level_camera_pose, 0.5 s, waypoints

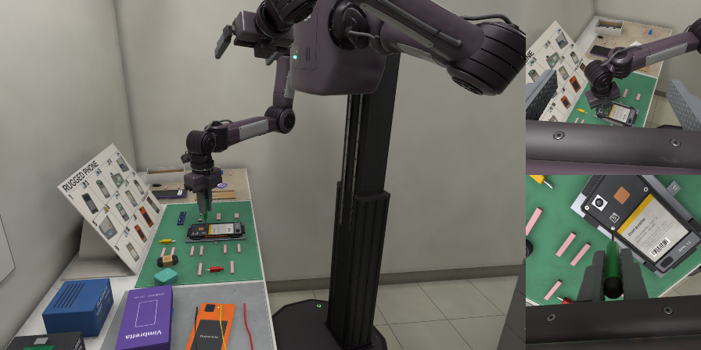R -180 450 951, 0 100 0, 64 0 77, 14. L -39 5 792, -42 45 79, 90 13 41, 110. Base. Camera 562, 0 34 94, 100 0 0
R455612488500600500564500577014 L490501448458545579590513541110 B500500500

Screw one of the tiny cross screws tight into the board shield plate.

R455612489501600499467501594000
